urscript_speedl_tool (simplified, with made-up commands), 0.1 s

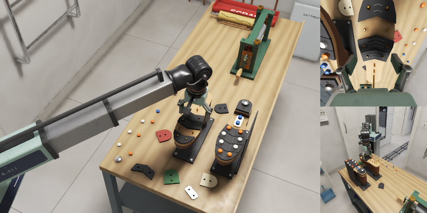R 116 1012 843, 0 100 -1, -93 0 37, 88. Base. Camera 1210, -1 75 66, 100 1 0

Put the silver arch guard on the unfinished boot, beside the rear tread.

speedl(in_tool([0.266, -0.022, 0.014, 0.00, 0.00, -1.14]), a=5)
rq_move(21)
set_base([0.000, 0.000, 0.00])
